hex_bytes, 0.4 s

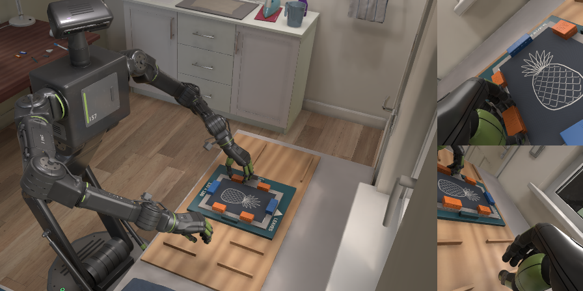R -12 1068 1010, 28 95 12, 87 -30 38, 12, tips 15 33 124, 21 60 125, 4 60 125, -12 61 122, -28 62 109. L 127 1131 1382, 3 100 -3, -90 4 43, 38, tips 16 -21 124, 22 -74 125, 4 -74 126, -13 -66 122, -28 -88 110. Base. Camera 1181, 3 58 81, 100 -5 0

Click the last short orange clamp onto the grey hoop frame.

7FF80D809800800800E078008008008008008008008008008008008008008008007F47F480B800800800C2380A7E87F68027F480E8067EC802800800800800800800800800803
